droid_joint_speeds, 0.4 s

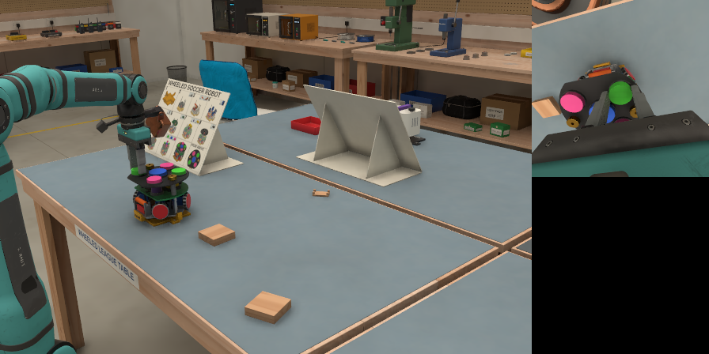R joints -38 -8 109 0 78 33, 466 313 144, 0 0 -100, -9 100 0, 38. Base. Camera -100 -1189 670, 52 78 -34, 82 -57 -4

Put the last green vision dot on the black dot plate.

[0.00, 0.00, -0.02, 0.00, 0.01, 0.02, 1.00, 0.000, 0.000, 0.000]
